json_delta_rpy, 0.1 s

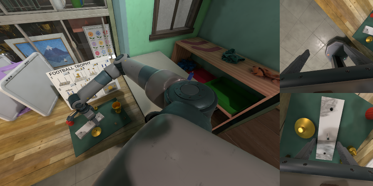R 558 -110 26, 0 -1 -100, 100 -4 0, 77. L 410 367 395, 0 0 -100, 37 -93 0, 128. Base. Head -55 50. Camera 100 -62 713, 37 -53 -76, -82 -57 0

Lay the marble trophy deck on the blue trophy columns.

{"right": {"position": {"x": -0.8, "y": -0.1, "z": -0.3}}}
